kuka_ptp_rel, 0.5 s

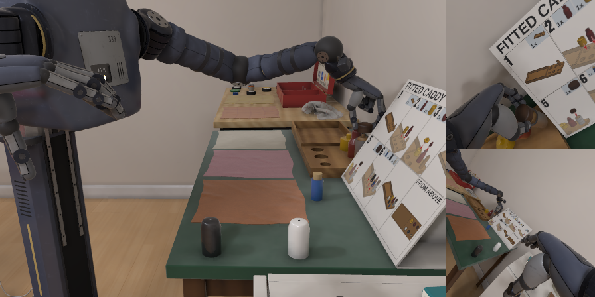R joints 87 114 -86 123 151 -50 -69, 359 -341 1032, 29 41 -87, 50 71 50, 96, tips 15 -12 123, 21 106 124, 4 106 125, -13 107 122, -28 104 102. L joints 46 57 -36 92 43 -77 43, 607 430 890, 0 0 -100, -93 -37 0, 32, tips 16 -22 124, 24 -69 126, 6 -69 125, -10 -43 56, -22 -41 51. Torso joints 638. Base. Camera 715 -664 1150, -42 86 -29, 90 43 -3

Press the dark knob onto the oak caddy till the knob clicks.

L: PTP_REL {A1 -0.40, A2 0.04, A3 -0.01, A4 -0.04, A5 -0.12, A6 0.40, A7 0.09}
L: GRIP(16.6)
